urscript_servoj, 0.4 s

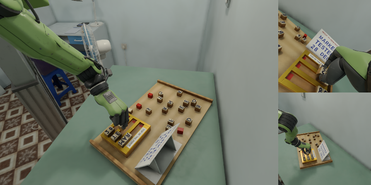R joints -63 71 109 -65 130, 154 -554 906, -10 -14 -98, 30 -95 11, 8, tips 15 30 124, 15 62 125, 7 45 63, -10 43 55. Torso joints 861. Base. Camera 46 -919 1361, 37 67 -64, 84 -54 -8
servoj([-1.1029, 1.2389, 1.8971, -1.1361, 2.2712])
rq_move(234)
set_thumb([0.015, 0.030, 0.124])
set_index([0.015, 0.062, 0.125])
set_middle([0.007, 0.045, 0.063])
set_ring([-0.010, 0.043, 0.055])
set_torso([0.861])
set_base([0.000, 0.000, 0.0000])

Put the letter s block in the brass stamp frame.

servoj([-1.0310, 1.1550, 1.8570, -1.1185, 2.1589])
rq_move(255)
set_thumb([0.017, 0.047, 0.119])
set_index([0.019, 0.045, 0.119])
set_ring([-0.010, 0.043, 0.056])
